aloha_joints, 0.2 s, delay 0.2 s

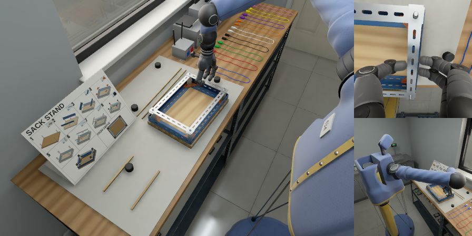R joints 109 72 -126 115 -72 -2 -123, 591 -520 100, -2 0 -100, -26 -96 0, 24, tips 0 -24 160, 15 22 161, -15 22 161. Torso joints 797. Base. Camera 369 443 987, 24 -59 -77, -94 -35 -2
[1.908, 1.251, -2.201, 2.013, -1.260, -0.028, -2.152, 0.16, 0.000, -0.024, 0.160, 0.015, 0.022, 0.161, -0.015, 0.022, 0.161, 0.797, 0.000, 0.000, 0.000]

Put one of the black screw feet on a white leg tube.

[1.917, 1.253, -2.194, 2.017, -1.273, -0.021, -2.149, 0.25, 0.000, -0.031, 0.159, 0.015, 0.030, 0.160, -0.015, 0.030, 0.160, 0.797, 0.000, 0.000, 0.000]
